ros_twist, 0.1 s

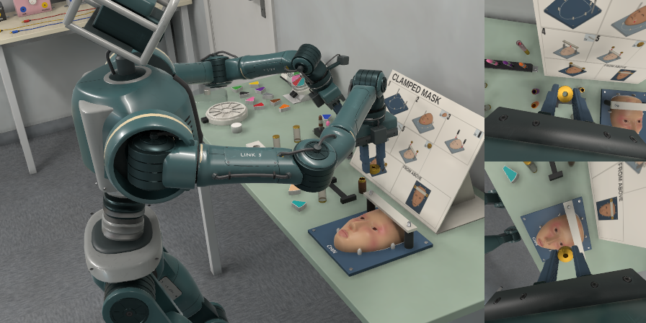R 555 -35 197, 2 -1 -100, 99 15 2, 27. L 570 241 201, 45 5 -89, 8 -100 -1, 26. Base. Camera 64 -1430 1024, 11 87 -47, 98 -18 -11

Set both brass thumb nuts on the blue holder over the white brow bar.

right_twist: {linear: {x: 0.041, y: -0.168, z: -0.103}, angular: {x: 0.06, y: -0.04, z: -1.10}}
right_gripper: {position: 0.000}
left_twist: {linear: {x: -0.030, y: -0.218, z: -0.084}, angular: {x: -0.08, y: -0.01, z: -0.78}}
left_gripper: {position: 0.000}
cmd_vel: {linear: {x: 0.000, y: 0.000}, angular: {z: 0.00}}
